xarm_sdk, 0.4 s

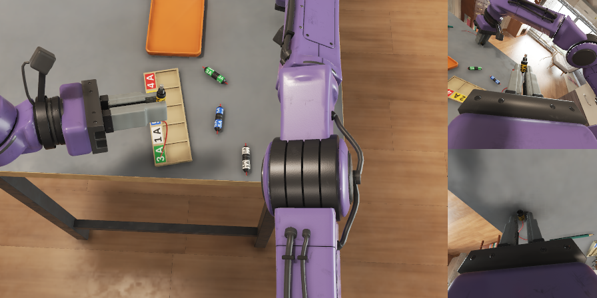R 728 -374 17, 25 -11 -96, 41 91 0, 21. L 503 -111 169, 12 -98 -15, -92 -17 36, 11. Camera 200 -170 769, 36 -4 -93, -11 -99 0
right.set_servo_cartesian([727.8, -374.2, 16.7, 179.9, 15.7, 155.9])
right.set_gripper_position(191)
left.set_servo_cartesian([502.9, -110.8, 169.0, 112.2, -67.1, -13.6])
left.set_gripper_position(97)

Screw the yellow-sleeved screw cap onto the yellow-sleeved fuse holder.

right.set_servo_cartesian([727.7, -374.2, 16.3, 179.9, 15.7, 155.9])
right.set_gripper_position(1)
left.set_servo_cartesian([502.7, -110.8, 169.1, 112.1, -67.1, -13.6])
left.set_gripper_position(0)
